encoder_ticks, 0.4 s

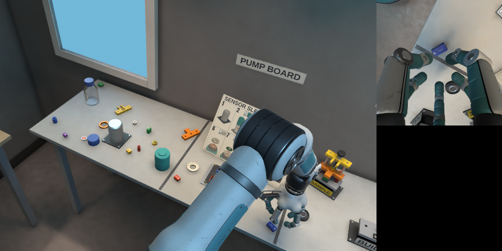R joints 34 47 92 0 41 2, 541 -324 846, 0 0 -100, 80 -59 0, 46, tips 0 -31 146, 29 -10 146, 18 25 146, -18 25 147, -29 -10 146. Torso joints 703. Base. Camera -106 -79 1754, 74 11 -67, 21 -98 6
2435,2587,3095,2052,2510,2073,46,0,-31,146,29,-10,146,18,25,146,-18,25,147,-29,-10,146,703,0,0,2048

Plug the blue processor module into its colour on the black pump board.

2433,2589,3100,2052,2503,2087,46,0,-32,147,30,-10,146,19,25,146,-18,25,146,-30,-10,146,703,0,0,2048
